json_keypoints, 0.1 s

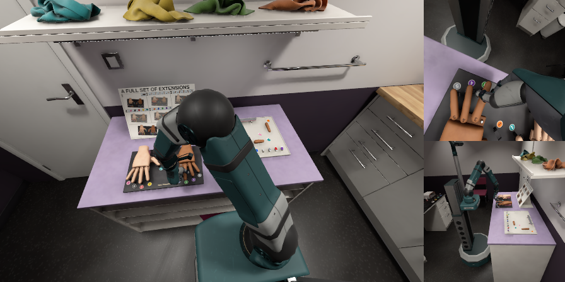R 399 256 66, 56 -22 -80, -74 29 -60, 0, tips 48 40 121, 21 47 122, 6 40 64. Base. Head -9 52. Camera 15 162 781, 61 -9 -78, -15 -99 0
{"arm": {"points": [331.5, 282.9, 161.6, 406.2, 253.5, 71.8, 391.3, 259.4, 59.8], "thumb": [47.6, 39.5, 120.5], "index": [20.6, 47.2, 121.5], "middle": [5.9, 40.0, 63.5]}, "base": [0.0, 0.0, 0.000], "head": [-0.151, 0.902]}

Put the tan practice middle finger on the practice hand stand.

{"arm": {"points": [338.2, 283.2, 159.8, 412.3, 253.8, 69.6, 397.3, 259.5, 57.6], "thumb": [44.7, 40.8, 120.9], "index": [20.6, 47.1, 121.1]}, "base": [-0.1, 0.0, 0.000], "head": [-0.148, 0.901]}
